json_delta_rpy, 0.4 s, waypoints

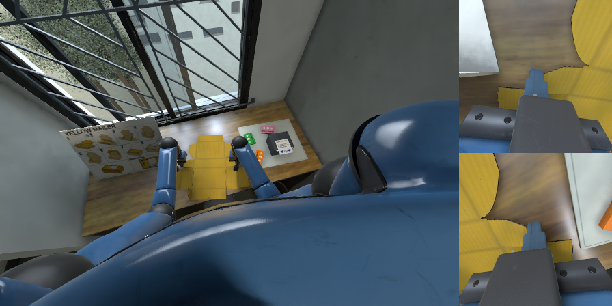R 419 -176 12, 0 0 -100, -28 -96 0, 0. L 512 135 12, 0 0 -100, -29 -96 0, 0. Base. Camera 89 -20 865, 42 -14 -89, -31 -95 0

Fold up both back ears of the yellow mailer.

{"right": {"position": {"x": 10.4, "y": 33.5, "z": 35.2}, "rotation": {"roll": 0.1, "pitch": -0.1, "yaw": 0.0}}, "left": {"position": {"x": -1.6, "y": -3.1, "z": -0.3}, "rotation": {"roll": -0.1, "pitch": 0.0, "yaw": 0.0}}, "base": {"forward": 0.2, "left": 0.1, "turn_left": 0.0}}
